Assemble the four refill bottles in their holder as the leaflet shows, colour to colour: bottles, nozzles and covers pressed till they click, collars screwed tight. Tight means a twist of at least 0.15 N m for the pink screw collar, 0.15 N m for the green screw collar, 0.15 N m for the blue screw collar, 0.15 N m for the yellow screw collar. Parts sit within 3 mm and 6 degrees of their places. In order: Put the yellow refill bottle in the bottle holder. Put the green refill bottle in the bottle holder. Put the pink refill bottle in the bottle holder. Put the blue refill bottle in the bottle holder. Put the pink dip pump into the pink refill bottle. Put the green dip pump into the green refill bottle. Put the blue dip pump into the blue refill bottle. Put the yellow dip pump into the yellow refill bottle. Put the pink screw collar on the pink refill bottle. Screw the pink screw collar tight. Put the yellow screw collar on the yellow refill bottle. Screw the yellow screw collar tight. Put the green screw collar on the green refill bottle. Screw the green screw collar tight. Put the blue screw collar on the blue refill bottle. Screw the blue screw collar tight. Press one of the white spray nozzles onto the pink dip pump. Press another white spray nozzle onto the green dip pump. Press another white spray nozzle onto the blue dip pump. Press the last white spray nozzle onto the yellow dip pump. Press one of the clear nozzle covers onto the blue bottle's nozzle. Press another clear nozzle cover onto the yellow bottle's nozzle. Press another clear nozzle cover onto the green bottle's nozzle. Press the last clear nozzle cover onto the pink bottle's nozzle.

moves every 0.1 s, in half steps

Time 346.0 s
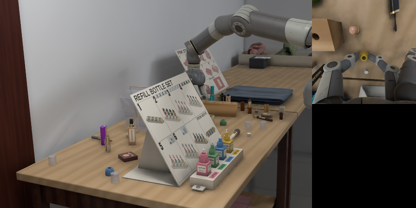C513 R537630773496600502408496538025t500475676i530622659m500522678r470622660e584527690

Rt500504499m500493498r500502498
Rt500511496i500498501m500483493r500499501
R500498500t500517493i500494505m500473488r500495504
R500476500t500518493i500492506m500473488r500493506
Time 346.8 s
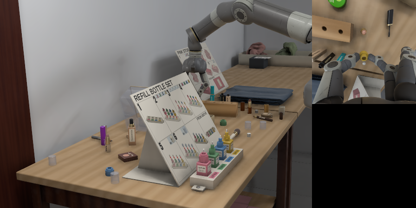C513 R539612769495600501401495516020t500477675i530609670m500520678r470609670e585515686

R525432430499438498500
R530446416499438498500i500496503
R530454408499440498500i500494503
R528462405499442498500i500496502
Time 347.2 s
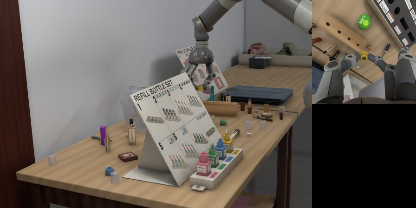C513 R545602753495600500403495475020t500477675i530607671m500520678r470608670e591491674

R527468403499444498500i500501499
R524474400499446498500
R523478399499450498500e535440445
R520480398499450498500
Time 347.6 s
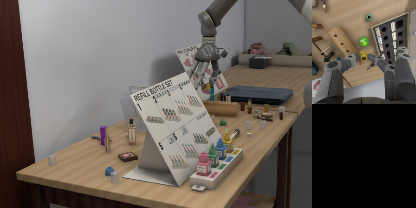C513 R551595728496600498425495434020t500477675i530602674m500520678r470608670e600475662

R517482398499452498500
R517484398499454498500
R515488395499454498500
R510490396499454498500
